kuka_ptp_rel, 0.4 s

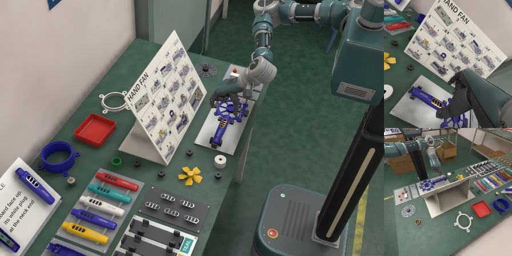R joints 72 15 -98 117 32 -96 103, 427 94 882, 0 0 -100, 100 -1 0, 47, tips 15 3 126, 15 87 126, 6 44 74, -9 40 66, -21 39 60. Torso joints 706. Base. Camera 194 1232 1963, 20 -67 -72, -94 -34 5

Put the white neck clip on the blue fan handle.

PTP_REL {A1 1.13, A2 15.26, A3 0.15, A4 8.47, A5 -0.65, A6 5.01, A7 -4.00}
GRIP(32.1)
SET_thumb({thumb_x 0.2, thumb_y 12.1, thumb_z 0.1})
SET_index({index_x 0.0, index_y -5.3, index_z -0.3})
SET_torso({t1 1.2})
